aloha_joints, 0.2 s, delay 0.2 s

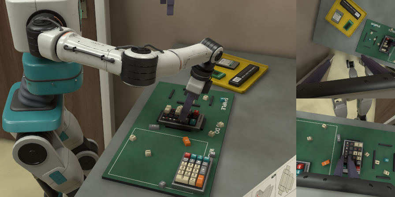R joints 90 44 -100 85 -75 86 -114, 465 -233 857, -23 11 -97, 45 89 0, 14. L joints 115 35 -92 85 -70 104 -127, 479 180 1099, 0 0 -100, 0 -100 0, 128. Torso joints 339. Base. Camera 182 -1251 1580, 13 84 -53, 99 -15 1
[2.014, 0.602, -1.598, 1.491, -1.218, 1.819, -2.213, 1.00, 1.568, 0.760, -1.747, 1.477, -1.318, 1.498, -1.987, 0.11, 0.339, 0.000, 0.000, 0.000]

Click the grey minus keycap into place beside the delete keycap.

[2.016, 0.602, -1.597, 1.491, -1.218, 1.820, -2.213, 1.00, 1.568, 0.763, -1.745, 1.482, -1.320, 1.495, -1.984, 0.23, 0.339, 0.000, 0.000, 0.000]
